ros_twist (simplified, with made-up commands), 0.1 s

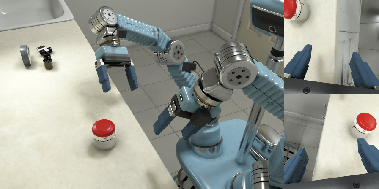R 490 -85 928, 5 79 -61, 90 23 36, 94. L 441 147 937, 40 -26 -88, -88 15 -44, 73. Camera 703 554 1416, -32 -72 -61, -92 40 0

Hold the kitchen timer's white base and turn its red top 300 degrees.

right_twist: {linear: {x: 0.181, y: 0.143, z: 0.031}, angular: {x: 0.72, y: 0.85, z: -0.86}}
right_gripper: {position: 0.094}
left_twist: {linear: {x: 0.047, y: -0.045, z: 0.093}, angular: {x: -0.77, y: -0.06, z: 1.33}}
left_gripper: {position: 0.073}
